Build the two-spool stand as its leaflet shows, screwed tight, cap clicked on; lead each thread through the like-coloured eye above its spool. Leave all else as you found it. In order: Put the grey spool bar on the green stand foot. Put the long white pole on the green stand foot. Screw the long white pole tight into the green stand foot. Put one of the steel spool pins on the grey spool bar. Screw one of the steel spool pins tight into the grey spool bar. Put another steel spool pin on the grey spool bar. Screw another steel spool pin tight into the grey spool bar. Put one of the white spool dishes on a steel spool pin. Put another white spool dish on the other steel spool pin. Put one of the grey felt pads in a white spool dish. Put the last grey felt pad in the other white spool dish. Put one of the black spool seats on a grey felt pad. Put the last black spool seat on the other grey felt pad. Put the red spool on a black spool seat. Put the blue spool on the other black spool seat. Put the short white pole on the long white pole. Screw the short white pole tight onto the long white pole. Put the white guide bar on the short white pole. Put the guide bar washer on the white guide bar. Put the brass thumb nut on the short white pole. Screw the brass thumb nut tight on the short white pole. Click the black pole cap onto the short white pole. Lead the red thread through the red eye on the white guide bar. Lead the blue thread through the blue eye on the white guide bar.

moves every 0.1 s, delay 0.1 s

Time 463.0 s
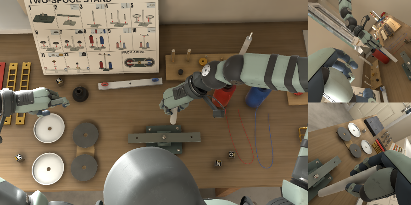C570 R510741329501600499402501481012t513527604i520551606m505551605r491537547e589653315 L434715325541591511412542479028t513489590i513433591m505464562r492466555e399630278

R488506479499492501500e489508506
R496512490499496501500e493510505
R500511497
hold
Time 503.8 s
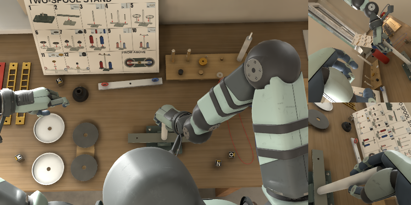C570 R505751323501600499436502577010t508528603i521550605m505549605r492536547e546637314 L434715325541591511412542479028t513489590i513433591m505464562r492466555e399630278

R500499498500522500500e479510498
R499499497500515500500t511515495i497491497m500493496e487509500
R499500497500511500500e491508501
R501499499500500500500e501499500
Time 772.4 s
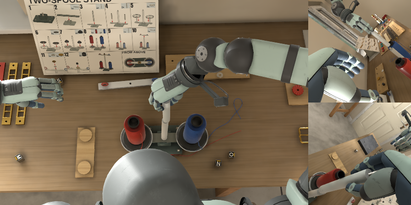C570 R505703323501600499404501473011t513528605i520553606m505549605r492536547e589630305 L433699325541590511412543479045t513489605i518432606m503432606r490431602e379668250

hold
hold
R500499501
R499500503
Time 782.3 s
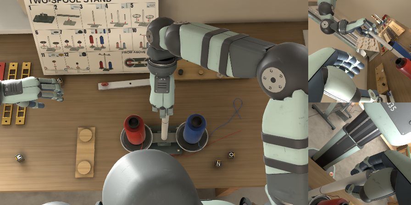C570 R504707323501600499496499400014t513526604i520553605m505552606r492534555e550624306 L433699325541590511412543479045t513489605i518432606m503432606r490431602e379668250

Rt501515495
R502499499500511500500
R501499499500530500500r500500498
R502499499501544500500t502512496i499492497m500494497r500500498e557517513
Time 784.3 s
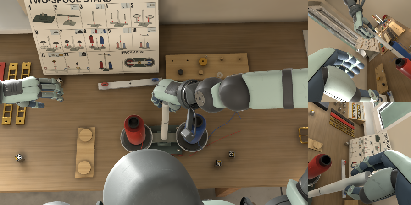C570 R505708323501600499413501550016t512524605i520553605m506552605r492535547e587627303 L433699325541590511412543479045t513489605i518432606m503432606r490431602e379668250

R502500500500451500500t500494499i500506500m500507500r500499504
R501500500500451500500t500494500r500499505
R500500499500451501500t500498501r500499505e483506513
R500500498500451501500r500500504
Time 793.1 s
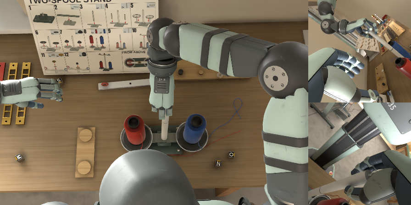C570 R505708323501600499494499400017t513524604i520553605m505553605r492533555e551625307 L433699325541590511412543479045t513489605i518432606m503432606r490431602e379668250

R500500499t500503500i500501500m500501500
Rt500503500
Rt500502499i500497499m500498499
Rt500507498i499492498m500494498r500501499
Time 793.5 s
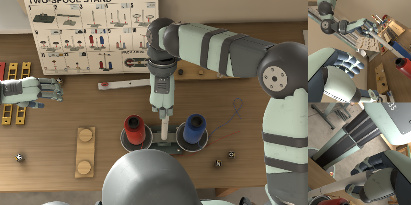C570 R505708323501600499495499400015t513526604i520554605m505553605r492533555e550625307 L433699325541590511412543479045t513489605i518432606m503432606r490431602e379668250

R501500499500511500500t501512496i498489497m500492497r500500497
R501499499500530500500t500509497i499492498m500494498e540514513
R502499500500544501500t501510497r500500498
R502499500500549501500t501512496i499492497r500500498
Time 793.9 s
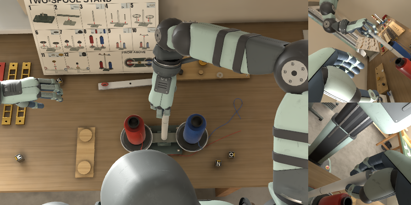C570 R504708323501600499468499405012t513526604i520551605m505551604r492534553e558627309 L433699324541590511412543479045t513489605i518432606m503432606r490431602e379668250

R501499500500550500500t501510498i498493498m500496499r500500498
R501499500500550499500t501511497m500495498r500500498
R501499500500549500500t502512496i498491497m500494497r500500498
R501499500501549500500t502514495m500493497r500500498
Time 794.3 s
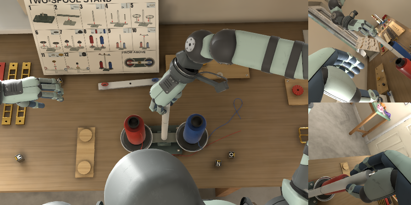C570 R505708323501600499409501458012t513527604i520551606m505551605r492534550e586635309 L433699324541590511412543479045t513489605i518432606m503432606r490431602e379668250

R501499500501549500500r500501498e525504490
R500498500500550500500
R500498500500549501500r500501499
R500499499500549501500
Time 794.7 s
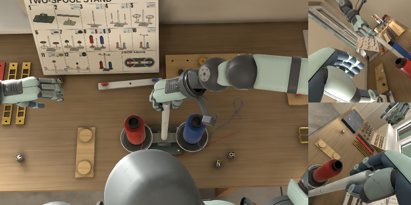C570 R505708323501600498402502519012t513527604i521551605m506551605r492535548e592636306 L433699325541590511412543479045t513489605i518432606m503432606r490431602e379668250

R500498499501539501500t501507498i499495499m500497499
R500498499501521500500t500501500i500501500m500501500
R500499500500506500500t501500500
Rt501500500i500502500m500501500
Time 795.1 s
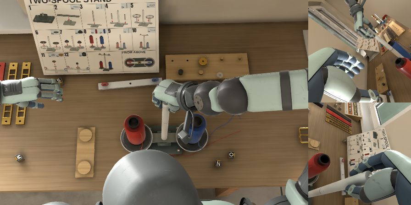C570 R505708323501600499420501560014t512524604i521551605m506551605r492535548e587628304 L433699325541590511412543479045t513489605i518432606m503432606r490431602e379668250

R502500499500488500500i500502500m500502500
R501500499500469500500t500500499i500502500e519521505
R501500499500456500500t500497499i500505500m500506500r500500501
R502500500500452500500t500494500i500507500m500506500r500499504
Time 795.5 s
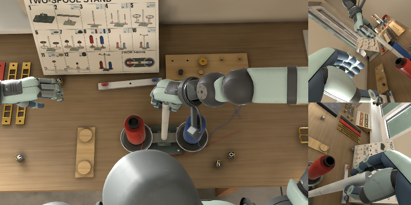C570 R504708323501600499406501535017t513523604i521553605m506553605r492535548e591632305 L433699325541590511412543479045t513489605i518432606m503432606r490431602e379668250

R502500500500451500500i499506500r500499505
R500500499500450500500t500498501i499503500r500499505
R500500498500451500500r500500504
R501500498500451500500m500501500e463495512
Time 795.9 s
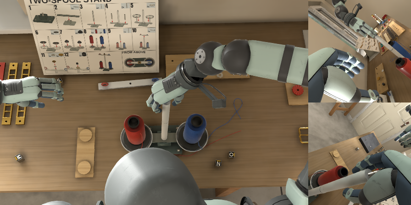C570 R505708323501600499406501465028t513518605i520559605m506559605r492534553e589636308 L433699325541590511412543479045t513489605i518432606m503432606r490431602e379668250

R501499498500451501500
R501500498499450501500
R501500498500450500500t500505500i500496500m500497501
R501500498500451500500t500506500i500495500m500496501
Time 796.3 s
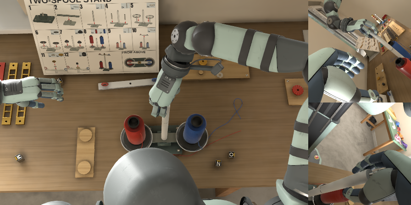C570 R505708323500600499461499408027t513520605i520559605m506559605r492534555e564629311 L433699325541590511412543479045t513489605i518432606m503432606r490431602e379668250

R501499498500462500500t500506500i500495500m500495500
R502499498500482500500t499505500i500494500m500494500
R503500499t499505500i500494500m500494500
R503500499500499500500i500499500m500494500
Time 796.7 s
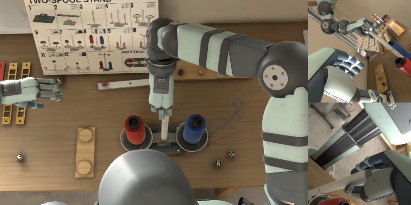C570 R504708323501600499494499400015t512526605i520553606m506552606r492534555e551625308 L433699324541590511412543479045t513489605i518432606m503432606r490431602e379668250

R502500499t500502499i500498499m499498499
Rt502508497i499495498m499496497
Rt503515495i498491497m499493496r500500498
Rt503516495m500492497
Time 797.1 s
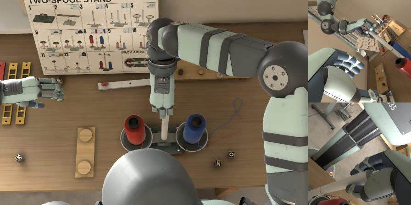C570 R504708323501600499495499400013t512527605i520552605m505552605r492534555e550625307 L433699325541590511412543479045t513489605i518432606m503432606r490431602e379668250

Rt502513496m500494498r500500498
R501500499500511500500i499492498r500500498
R501500499500530500500r500500498
R502499499500544500500r500500498
R503499499500549500500
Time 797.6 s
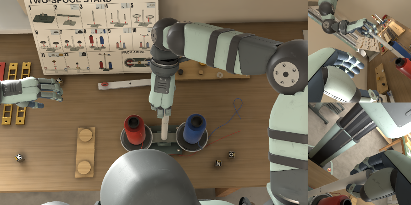C570 R504708323501600499476499403011t512527604i521552606m505550605r492534552e558627310 L433699325541590511412543479045t513489605i518432606m503432606r490431602e379668250

R502499499500549500500r500500498
R501499499500549500500t503514495i498491497m500494497r500500498
R501499499500550500500t503516495m500493497r500500498
R501499499500549500500i498490497r500501498
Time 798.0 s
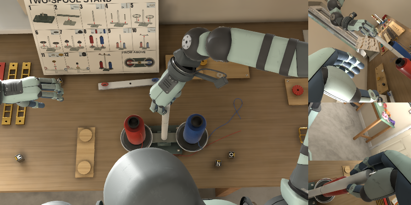C570 R505708323501600499418500442011t511528604i521552606m505551605r492534550e582634310 L433699325541590511412543479045t513489605i518432606m503432606r490431602e379668250

R500499499500549500500t504517494m500492497
R500499499500549500500
R500499499501549500500r499501499
R500499499501549500500
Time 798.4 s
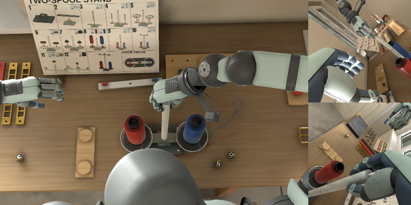C570 R505708323501600498402501519011t512527604i521551606m506551605r492535548e592633305 L433699325541590511412543479045t513489605i518432606m503432606r490431602e379668250

R500499499500538501500t502509497i499495498m500496498
R499499499500520501500t499500500i500501500m499500500r501499501
Rt500499500m500501500
hold
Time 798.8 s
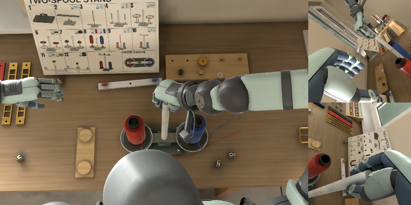C570 R505708323500600499419501559012t511526605i521551605m505550605r491536547e587627303 L433699324541590511412543479045t513489605i518432606m503432606r490431602e379668250

R501499500500488500500i500502500m500502500
R501500499500469500500t501500500i500502500m500502500
R502500500500456500500t501497499i500506500m500505500e518523506
R502500500500452500500t501494499i500507500m500507500r500499503
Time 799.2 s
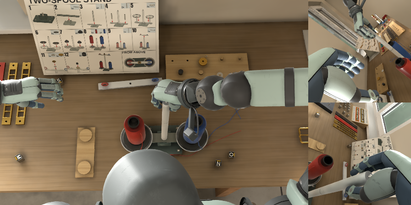C570 R504708323501600499409501543016t511524605i521553606m505552605r492535548e590630304 L433699324541590511412543479045t513489605i518432606m503432606r490431602e379668250

R501500500500451500500i499505500r500499505
R500500499500451500500t501497500
R500499498500450501500r499500504
R501500498500451501500
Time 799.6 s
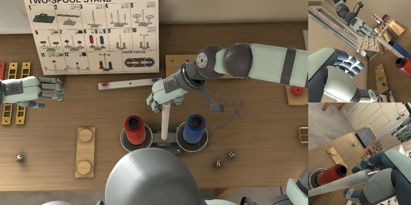C570 R505708323501600499404501473028t512519604i520559606m505559605r492534552e588634307 L433699325541590511412543479045t513489605i518432606m503432606r490431602e379668250

R501500498500451500500r500500502
R501500498500451500500
R501500498500451500500t500503500i500495500m500496500r500500501
R501500498500451500500t500505500i500494500m500495500
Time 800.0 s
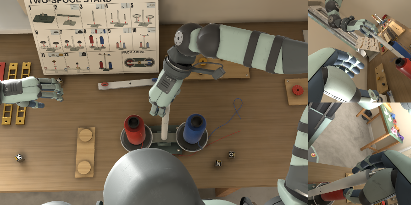C570 R505708323501600499445500416028t512519604i520559606m505559605r492534555e570630311 L433699325541590511412543479045t513489605i518432606m503432606r490431602e379668250

R501499499500462500500i500494500m500495500
R502499499500481500500t500504500i500494500m500495500
Rt500504500m500495500
Ri500499499m500495500
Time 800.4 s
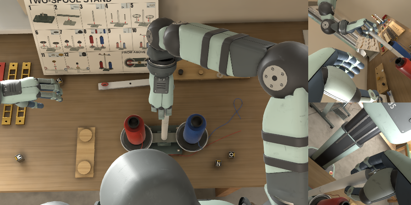C570 R504708323501600499494499400018t513523604i520554606m505554605r492534555e550625307 L432699324541590511412543479045t513489605i518432606m503432606r490431602e379668250

R502500500500500500500t500504500m500494500
Rt500501500i499496499m500498499
Rt501506498i499492498m500495497r500500499
Rt501512496i498489498m500492496r500500497
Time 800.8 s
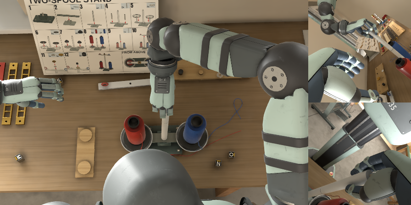C570 R505708323501600499495499400014t513526605i520553606m505552606r491534555e550625307 L433699325541590511412543479045t513489605i518432606m503432606r490431602e379668250

Rt501516494i498489496m500491495
R501500499500511500500i498490497m499491496
R501500499501530500500r500500498e540513513
R502500500501544501500r500500498
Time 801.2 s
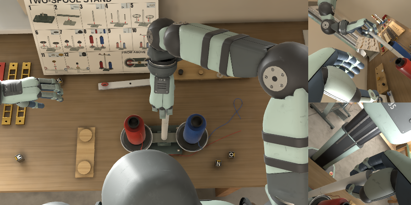C570 R504708323501600499489499401012t513527604i520551606m506551605r492534553e552625308 L433699324541590511412543479045t513489605i518432606m503432606r490431602e379668250

R502499500500549501500m500493497r500500498
R501499500500550500500r500500498
R501499500500550500500
R501499500500550500500m500492496r500501498
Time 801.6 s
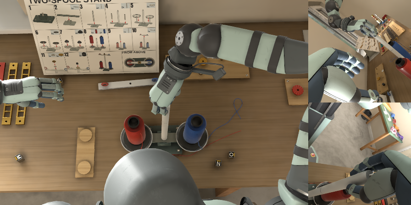C570 R505708323501600499424500435011t512527604i520551606m505550605r492534550e581634310 L433699325541590511412543479045t513489605i518432606m503432606r490431602e379668250

R501499500500550500500
R501499500500550500500
R501499500500550500500t502515495r500501498e514498491
R500499500500550500500
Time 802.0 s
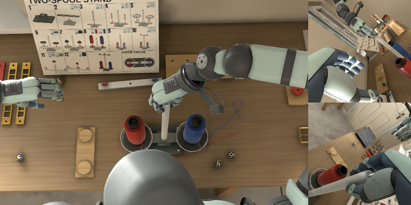C570 R505708323501600499400501492011t512527604i520551606m505550605r492535549e591635307 L433699324541590511412543479045t513489605i518432606m503432606r490431602e379668250

R500499499501549500500
R500498499501538501500t501508498i499495499m500496499
R500499499501520501500t500501500i500501500m500500501r500499501
Rt500500499m500501500
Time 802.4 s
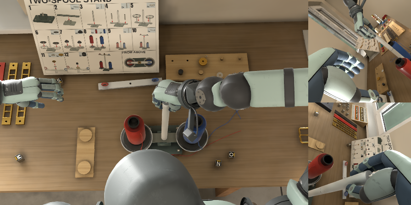C570 R505708323501600499417501555012t512526604i520550606m505550605r491536547e588629304 L433699325541590511412543479045t513489605i518432606m503432606r490431602e379668250

R501500500t501500500i500502500
R501500500499488500500i500502500m500502499
R501500499499469500500t500500499m500502500
R502500499500456500500t500497499i500505500m500506500r500500501e519523506
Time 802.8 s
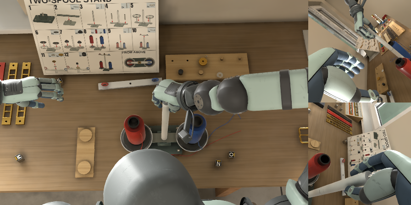C570 R505708323501600499417501555016t512523604i520552606m505551605r491535548e588629304 L433699325541590511412543479045t513489605i518432606m503432606r490431602e379668250

R502500500501451500500t500494500i500507500m500507501r500500504
R501500499500451501500m500506500r500499505
R500500499500451501500t500498501r500499505
R500500498500451500500r500500504
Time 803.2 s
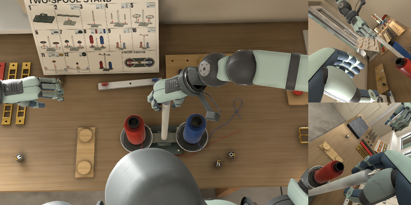C570 R505708323501600499402500482028t512518604i520559606m505559605r492534552e589636308 L433699325541590511412543479045t513489605i518432606m503432606r490431602e379668250

R501500498500450500500
R501500498500450500500
R501500499500451500500r500500501
R501500498500451500500t500505500i500495500m500497500
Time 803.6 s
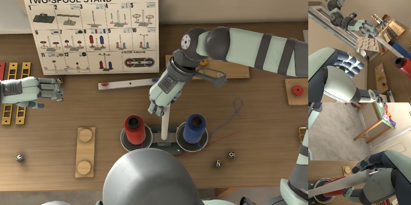C570 R504708323501600499438500421028t513519605i520560606m505559605r492534555e570630311 L433699325541590511412543479045t513489605i518432606m503432606r490431602e379668250

R501500498500451500500t500506500i500493500m500495500
R502500498500462500500i500493499
R502499499500482500500t500505500i500493499m500495500
Rt500505500i500493500m500495500
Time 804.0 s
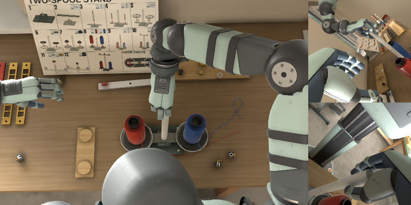C570 R504708323501600499490499400018t513524605i520554606m505555605r492534556e552625308 L433699325541590511412543479045t513489605i518432606m503432606r490431602e379668250

R503500500500499500500t500505500i499499500m500495500
Rt500500499m500495500
Rt501505498i498495498m500498499
Rt502512496i499490497m500495497r500500498
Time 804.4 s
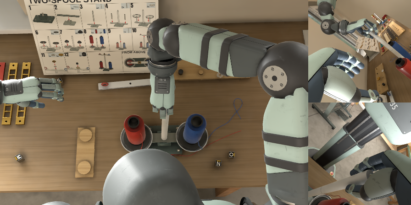C570 R505708323501600499495499400014t512526605i520553606m505552606r492534556e550625307 L433699325541590511412543479045t513489605i518432606m503432606r490431602e379668250

Rt502518494i498488496m500492496
Rt502518494i498488496r500500497
R501500499500511500500
R501500499500530500500r500500498
